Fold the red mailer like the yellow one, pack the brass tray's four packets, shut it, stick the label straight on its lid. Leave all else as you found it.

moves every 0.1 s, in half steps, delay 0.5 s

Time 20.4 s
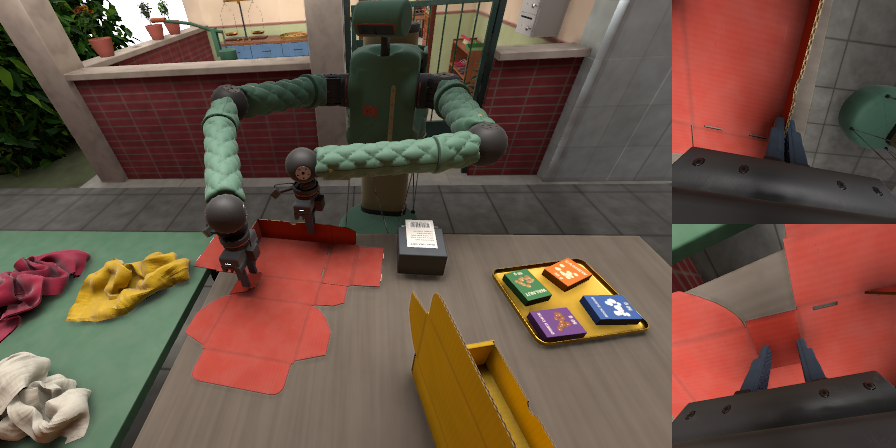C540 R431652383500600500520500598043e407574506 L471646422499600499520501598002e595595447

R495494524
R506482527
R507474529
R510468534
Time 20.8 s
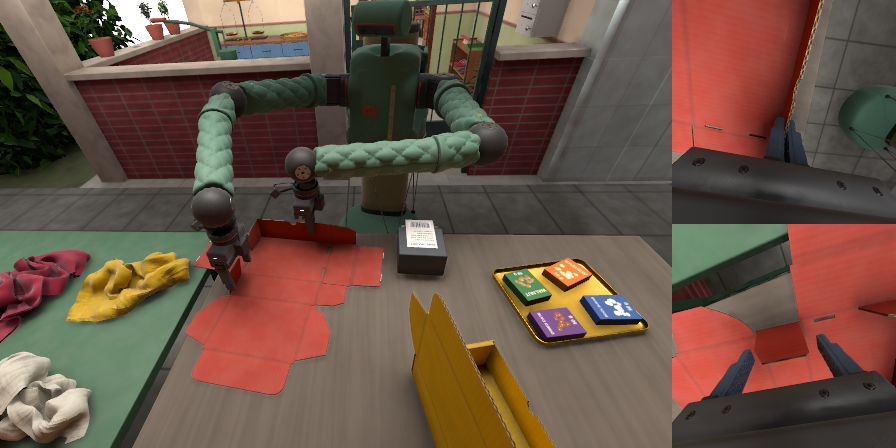C540 R424648384500600501520499598087e406573507 L471646422499600500520501598002e594595447

R512468543e479480524
R514474552e476476530
R514478555e473482533
R514484557e473486533
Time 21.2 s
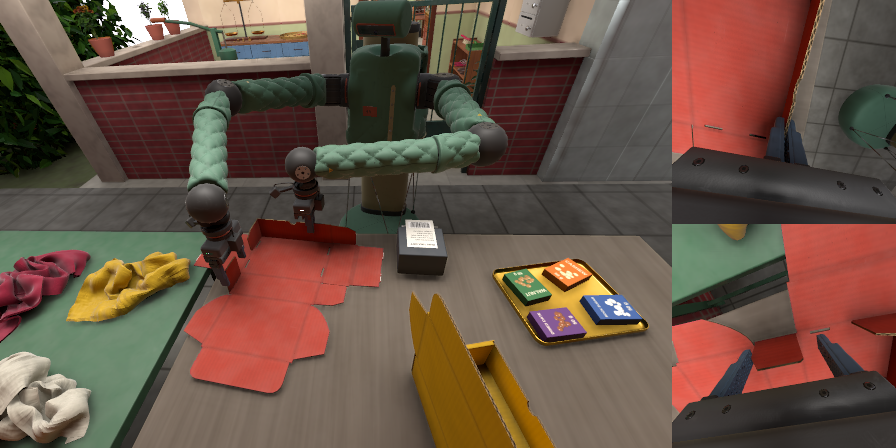C540 R421647388500600500520500598088e401572511 L471646422499600500521500598002e594595447

R514492555e474490531
R514502552e477496526
R512512546e481502520
R509518540e487506512
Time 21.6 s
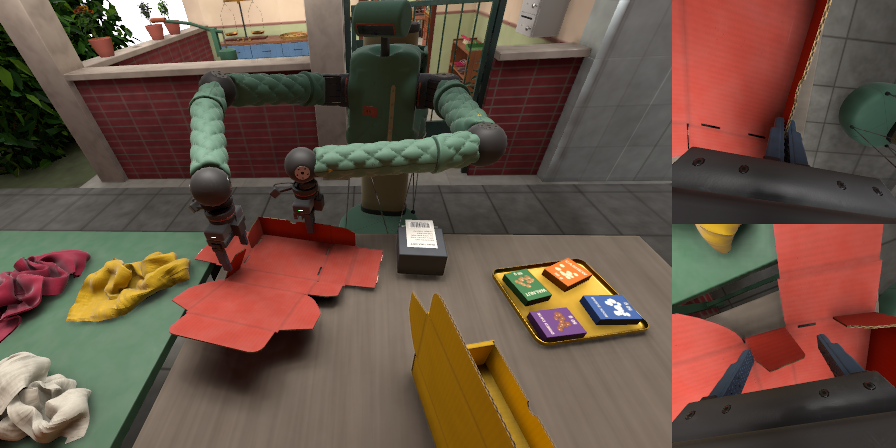C540 R422641396500600500520500598089e396566518 L471646423500600500522500598003e594595447

R507522529
R506528522504500499500
R505530514
R502530509
